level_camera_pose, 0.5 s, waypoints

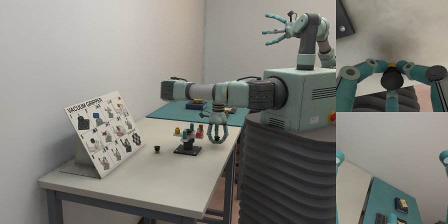R 501 -22 1656, -91 7 41, 40 -12 91, 142, tips 0 -82 147, 71 41 147, -71 41 147. L 243 502 1471, 0 100 0, 8 0 100, 16, tips 0 16 146, 14 -8 146, -14 -8 146. Base. Camera 538, 0 24 97, 100 -1 0
R625494664409507541540488591142t500500500i500500500m500500500 L561626618500600500508500600016t500500500i500500500m500500500 B500500500

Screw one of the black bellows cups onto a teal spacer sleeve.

L555611618500600500429500571001t500493497i490505495m510505495
